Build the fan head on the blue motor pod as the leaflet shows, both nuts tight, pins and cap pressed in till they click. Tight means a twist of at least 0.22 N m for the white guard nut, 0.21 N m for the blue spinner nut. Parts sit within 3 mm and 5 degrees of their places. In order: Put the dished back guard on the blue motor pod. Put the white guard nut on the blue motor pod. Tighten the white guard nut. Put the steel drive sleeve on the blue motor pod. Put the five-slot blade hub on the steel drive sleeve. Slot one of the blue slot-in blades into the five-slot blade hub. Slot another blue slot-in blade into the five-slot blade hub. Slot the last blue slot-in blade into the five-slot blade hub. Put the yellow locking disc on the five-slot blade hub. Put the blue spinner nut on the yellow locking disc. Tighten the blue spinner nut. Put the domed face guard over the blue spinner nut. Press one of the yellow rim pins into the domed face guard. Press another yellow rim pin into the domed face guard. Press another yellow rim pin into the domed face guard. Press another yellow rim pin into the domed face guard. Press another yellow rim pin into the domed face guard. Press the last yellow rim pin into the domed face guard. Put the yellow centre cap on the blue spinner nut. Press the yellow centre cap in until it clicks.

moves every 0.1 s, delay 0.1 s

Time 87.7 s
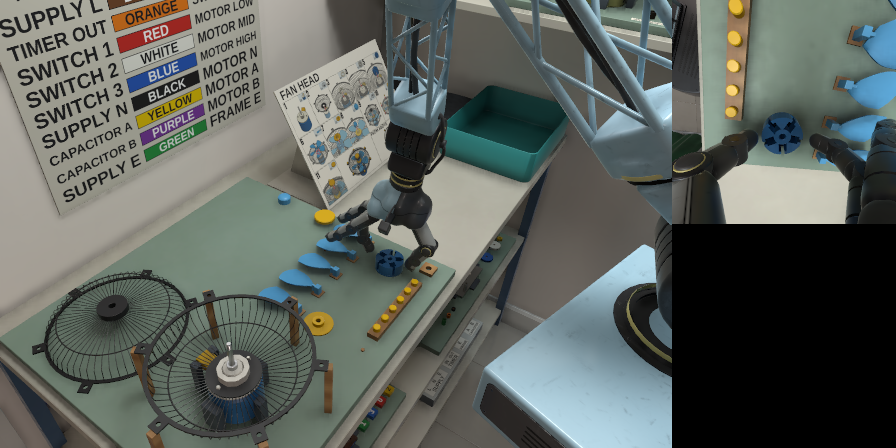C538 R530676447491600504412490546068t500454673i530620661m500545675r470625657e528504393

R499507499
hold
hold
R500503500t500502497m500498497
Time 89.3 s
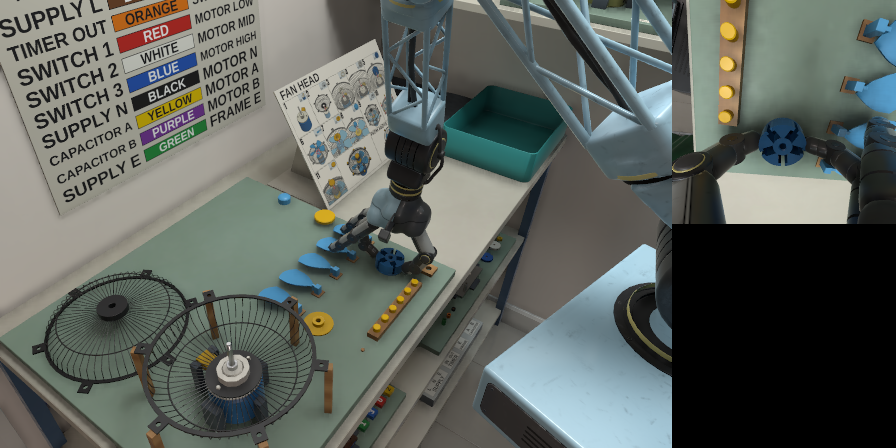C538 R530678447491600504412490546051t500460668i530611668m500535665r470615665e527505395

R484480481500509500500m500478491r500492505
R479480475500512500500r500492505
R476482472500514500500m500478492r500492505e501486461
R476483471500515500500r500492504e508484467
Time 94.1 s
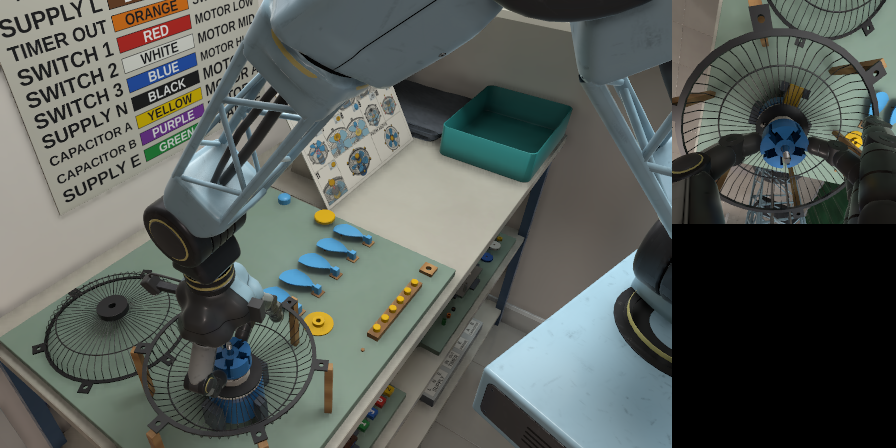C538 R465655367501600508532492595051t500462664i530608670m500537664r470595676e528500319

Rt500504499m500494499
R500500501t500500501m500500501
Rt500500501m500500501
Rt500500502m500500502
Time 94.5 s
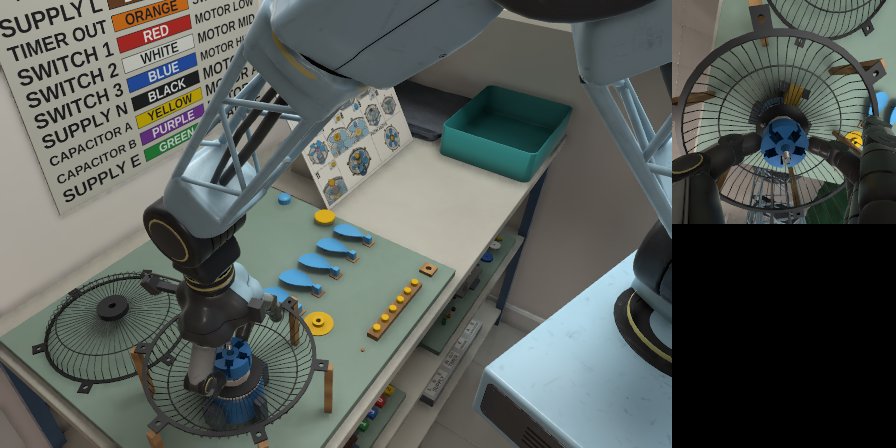C538 R465655367501600508532492595055t500460665i530608670m500539666r470595676e528500319

Rt500499502m500500502
R501499501t500497505m500502505
R501491501t500495507m500503508
R500482501t500497505m500502506
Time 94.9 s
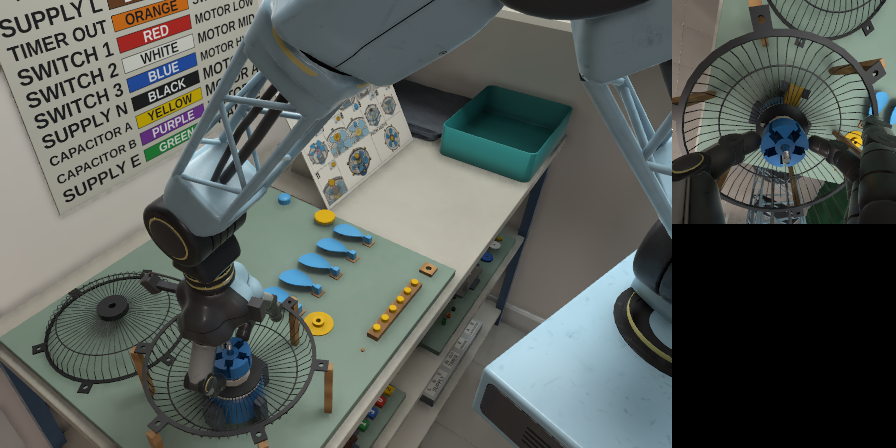C538 R465655367501600507532493595060t500458669i530607671m500541670r470595676e528500319

R500478500i500503498m500501502r500505497
R500481499t500500499i500509493r500516492e511492497
R500489500i500508494r500517491
R500496500i500509493r500516490
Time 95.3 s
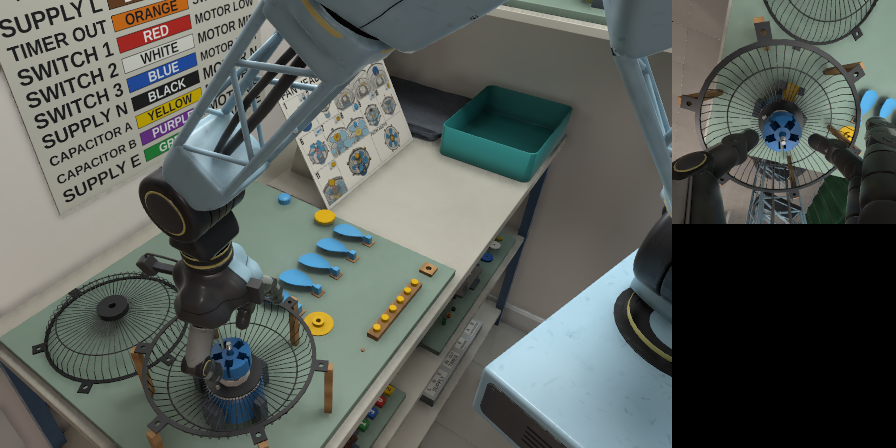C538 R465647367501600507532493595064t500455673i530612667m500543674r470605671e533496319

Rt500499499i500510492m500501500r500514490
Ri500508493r500512491
R501498500t500501497i500505495m500499497r500508493
R502490503t500505492m500495492
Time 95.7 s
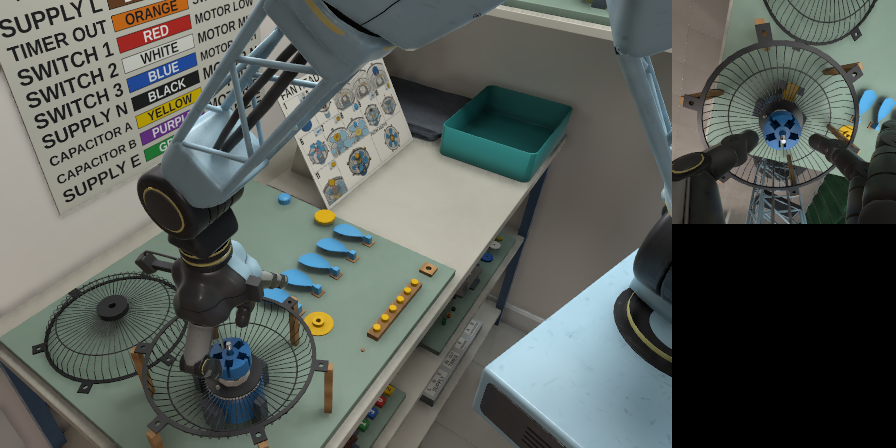C538 R465646367501600507532493595065t500454671i530622659m500543674r470623659e534496319

R504482507t500508487m500492487
R512480519500501500500t500510489m500491490
R520485532499503500500t500508493m500491494
R526496546499504500500m500490498
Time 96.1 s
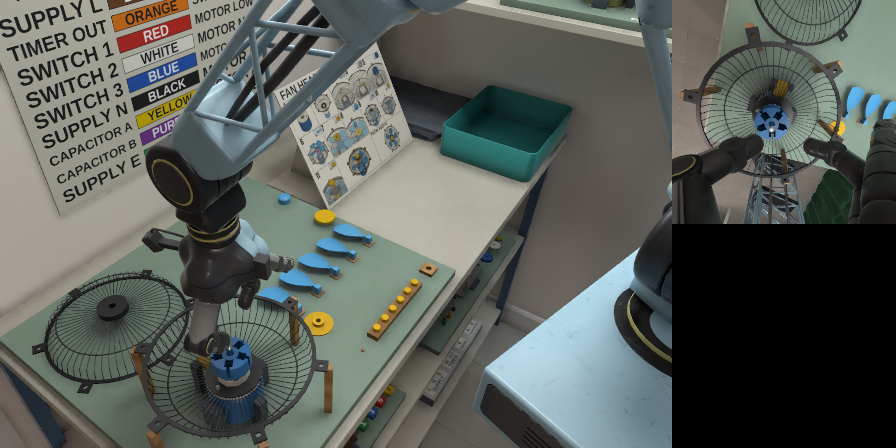C538 R469639373501600506533494594045t500464659i530619662m500533661r470621661e538492321

R530506553499505500500t500503500m500489500
R532513555500505499500t500503501m500495500e491501529
R533515554500505500500t500505502m500495500e489503530
R533516554500505500500t500506501e488504533
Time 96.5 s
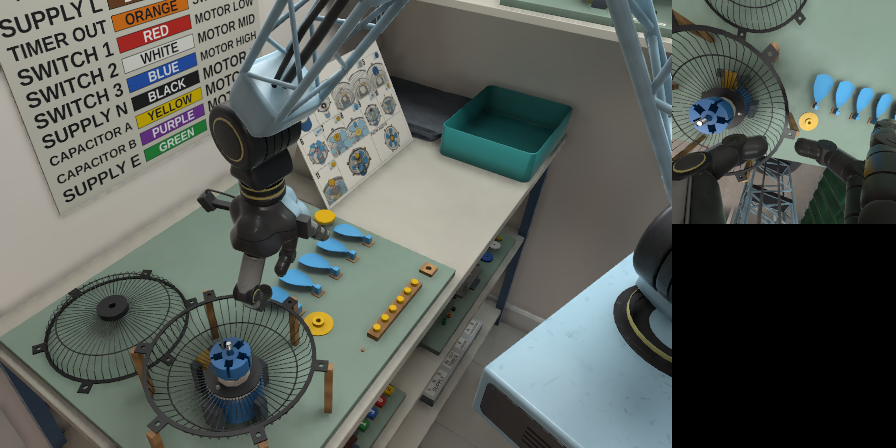C538 R481642395501600505539495592030t500469657i530619662m500523660r470620661e537490334

R533517555500505500500m500498500e488505537
R532517555499505500500t500504500e489507539
R532516554499505500500t500501500e490508541
R533516554500505500500t500501499i500505496m500496499r500503497e491509543
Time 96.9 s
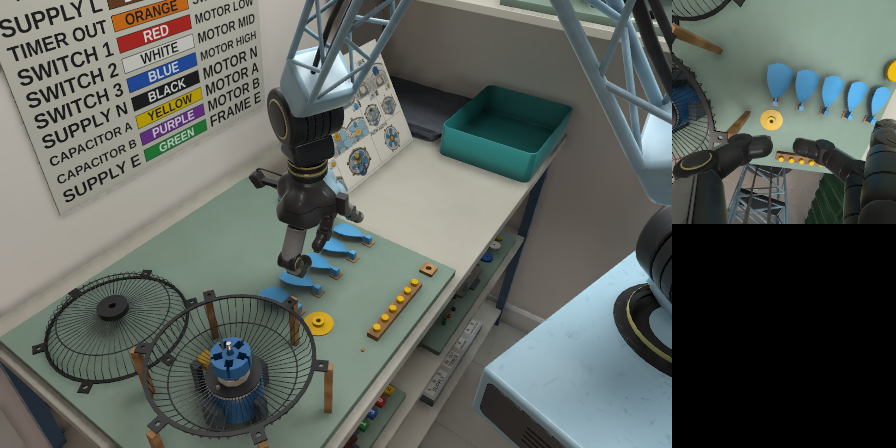C538 R496650421502600503547496588023t500475658i530619662m500521660r470620661e531493354

R533516554500504500500t500501500i500506495m500499500r500504496e492510544
R532516554500504501500t500501500m500499500
R532516554500505501500t500502500i500503497m500502500
R531517553500505501500
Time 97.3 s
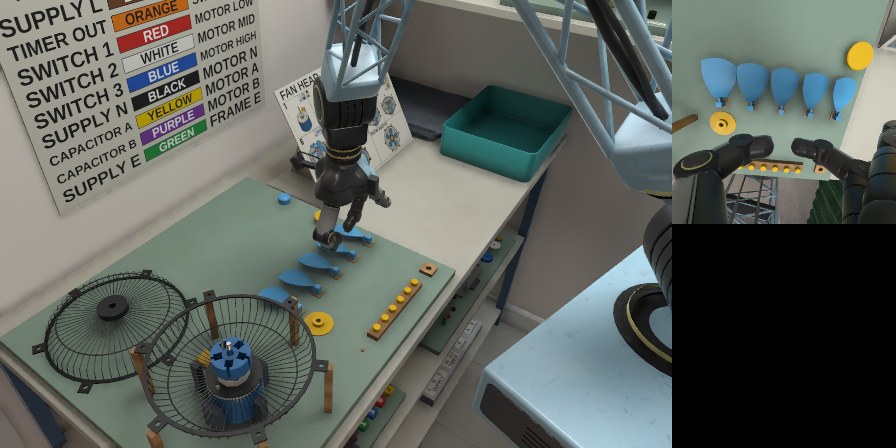C538 R507657442501600503551497586020t500476658i530624657m500519660r470620661e528496369

R530518550500505500500
R525521541500504500500
R520523531500503500500
R511521518
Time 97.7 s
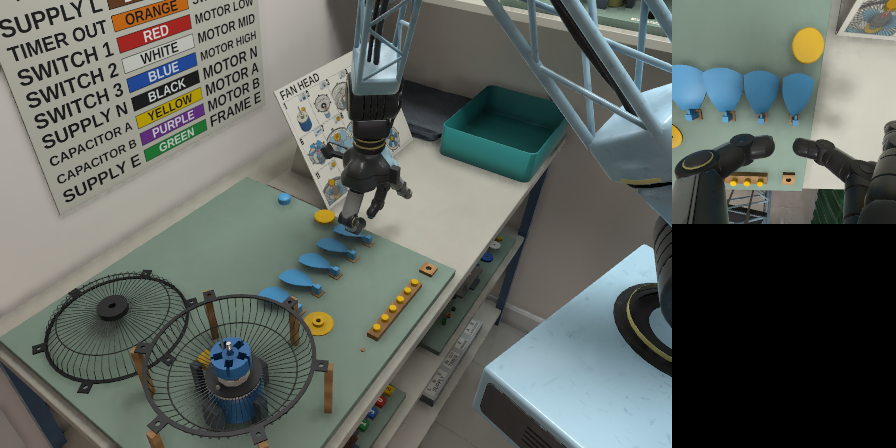C538 R519665461501600501557498582021t500477658i530625657m500521660r470620661e527503389

R505517509e495511514
R501510502e496506505
Re499501501
R501500500
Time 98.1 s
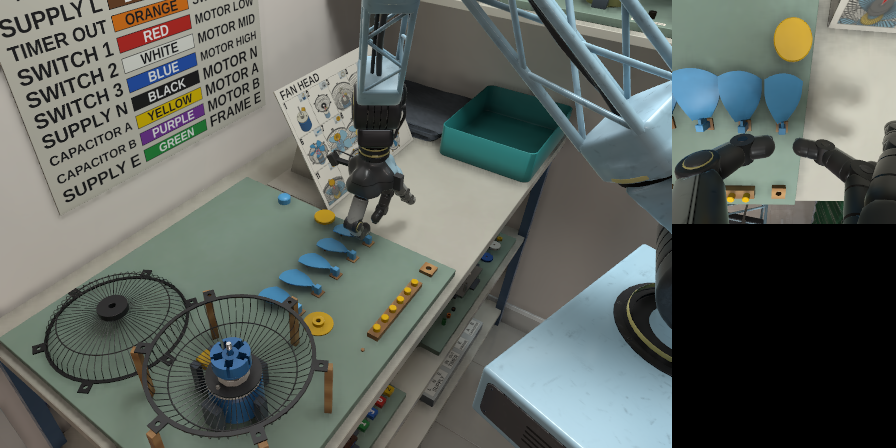C538 R521671465501600502558498582021t500477658i530625657m500521660r470620661e525509397

hold
R500501500
R500508500
R500515500
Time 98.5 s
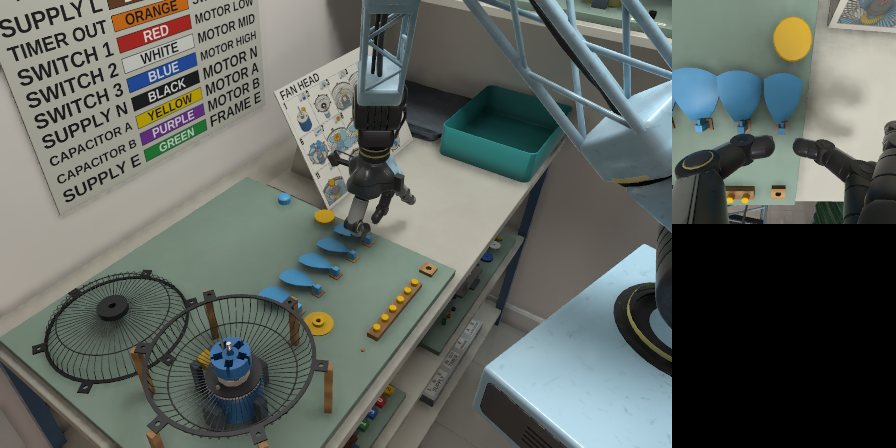C538 R521672465501600502558498582021t500477658i530625657m500521660r470620661e525508397

R500518501
R500515500
R500509499
hold
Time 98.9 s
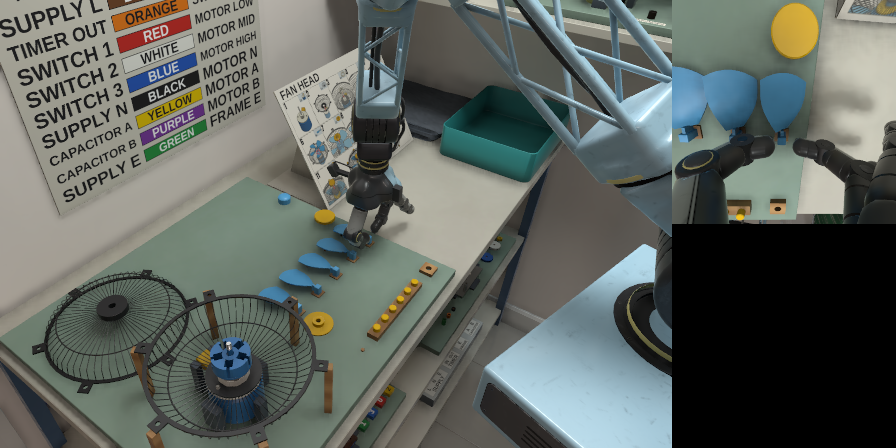C538 R521679465501600502558498582021t500477658i530625657m500521660r470620661e523512401

R500500500
hold
Rt500502500m500499500
Rt500505500m500495500
R500501500
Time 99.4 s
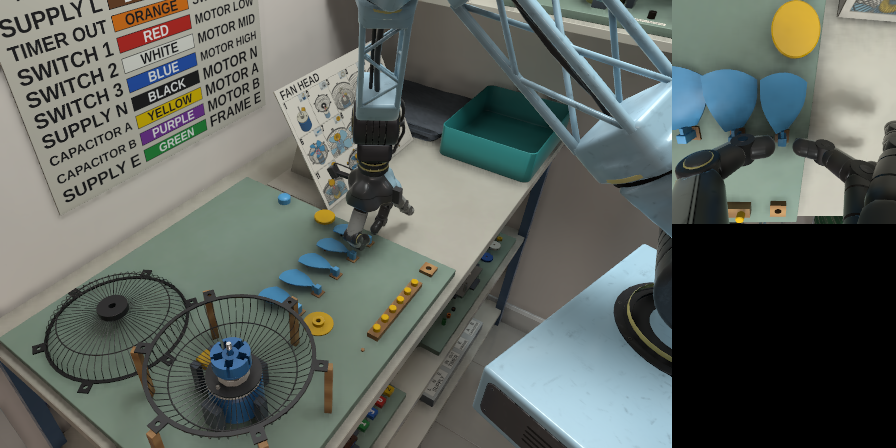C538 R521679465501600502558498582019t500478658i530625657m500520660r470620661e523513401

Rt500504500m500495500
Rt500503500m500495500
Rt500503500m500495500
Rt500504500m500495500
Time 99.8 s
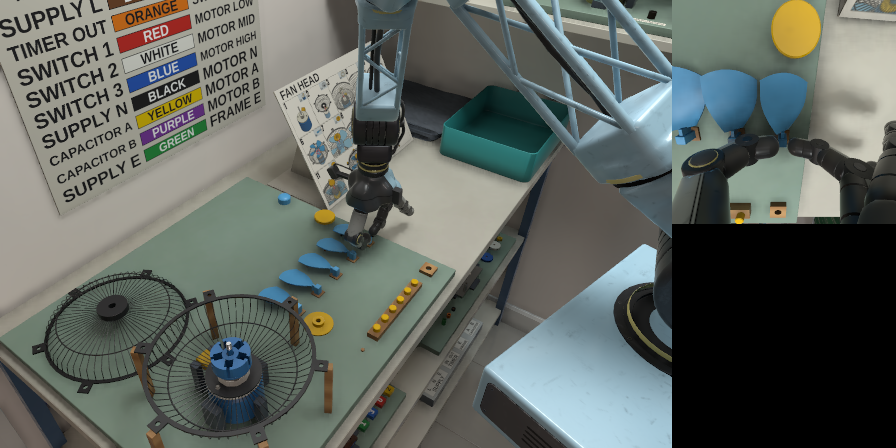C538 R521679465501600502558498582008t500482658i530625657m500514660r470620661e523513401

Rt500504500m500495500
Rt500500499m500499499
Rt500502498i500496503m500496497r500503498
Ri500493506r500500499
Rt500503498i500492506m500495498r500498501
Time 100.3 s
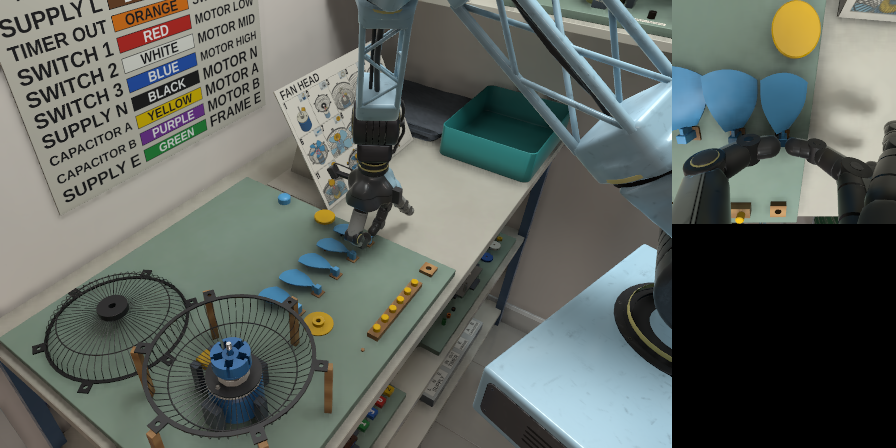C538 R521679465501600502558498582004t500484658i530623658m500511659r470620661e523513401

Ri500493505r500495504
Rt500504498i500492506m500494498r500492505
Ri500493505m500494497r500492506
Ri500505497m500493497r500505496
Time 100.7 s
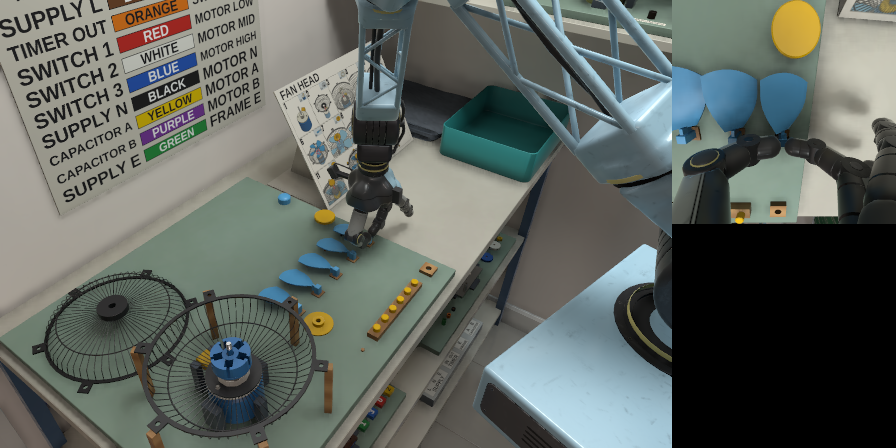C538 R521679465501600502558498582004t500484658i530614665m500511659r470615664e523513401

Ri500506496r500506496
Ri500506496r500506496
Ri500505496r500505496
Rr500505496
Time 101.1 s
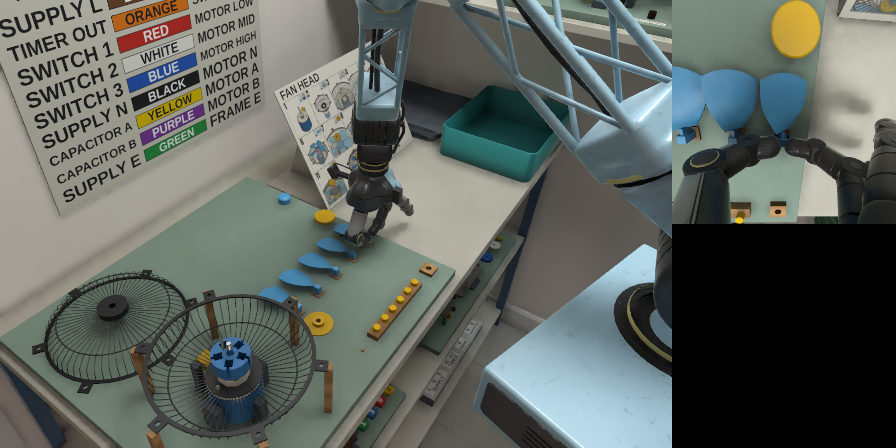C538 R521679465501600502558498582004t500484658i530619662m500511660r470620661e523513401

Rr500502498
Ri500502498r500503498
hold
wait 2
R500493500
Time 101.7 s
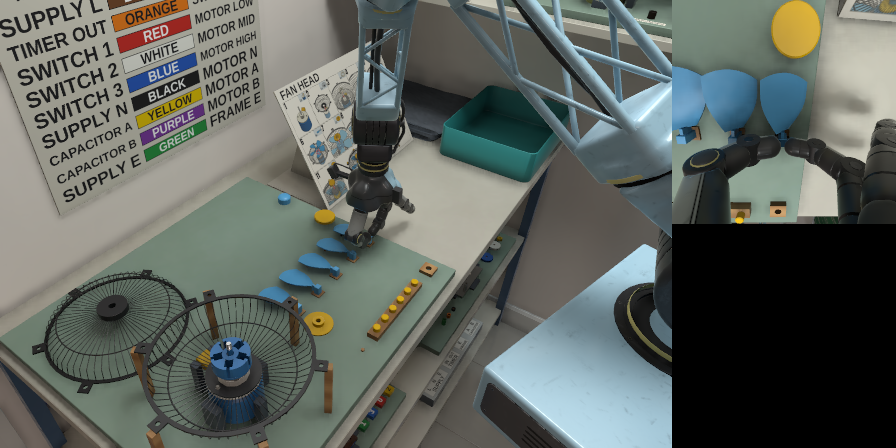C538 R521679465501600502558498582004t500484658i530619662m500511660r470623658e523513401

R499483498500501500500
R495472491
R489466482500502500500
R480466469500503500500
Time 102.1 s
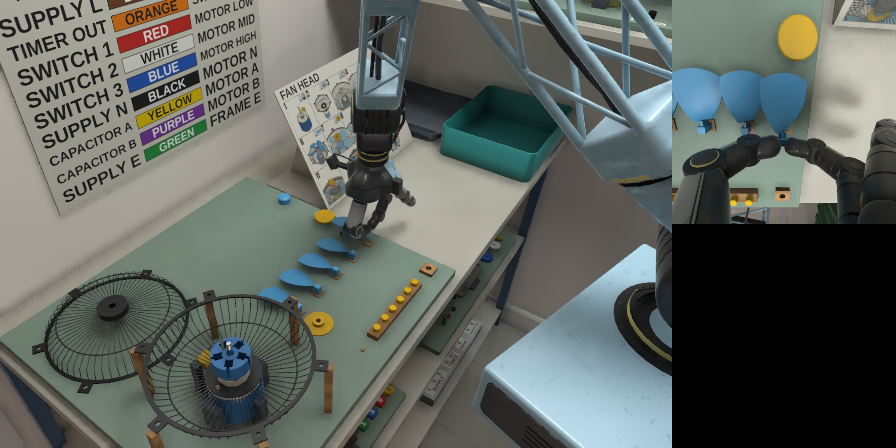C538 R519669461501600502559498581004t500484658i530619662m500511660r470623658e526506393

R473470459500504500500e498481448
R469476453500504499500
R468482450500504499500
R467485449500504500500
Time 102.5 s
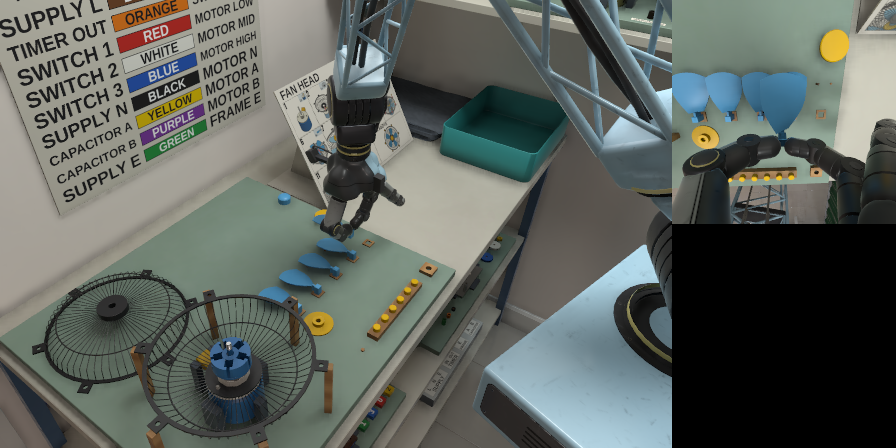C538 R508659445501600502563498577004t500484658i530619662m500511660r470623658e526500376

R467485449499504500500
R468485449499504499500
R467485449499504499500
R467485450500504500500e504496455
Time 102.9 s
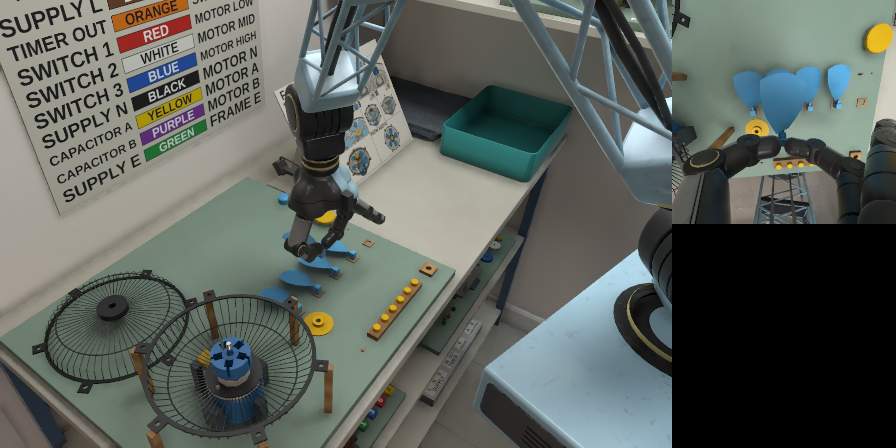C538 R493652420502600502569497573004t500484658i530619662m500511660r470623658e527495351

R468485450500504500500e505497457
R468485449499504500500e507498460
R468485450499504500500
R468485450499504500500
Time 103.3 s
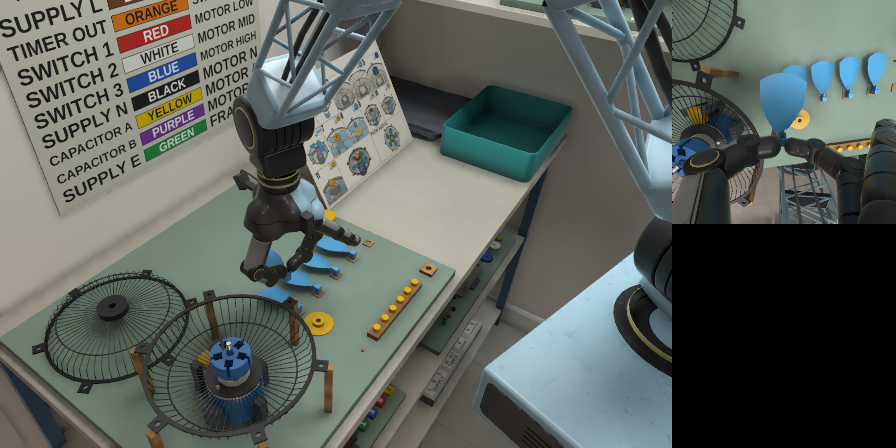C538 R481646401502600502573498569004t500484658i530619662m500511660r470623658e529495337

R468486450500504500500
R469489452500504500500
R473493457499504500500
R478502467499503500500
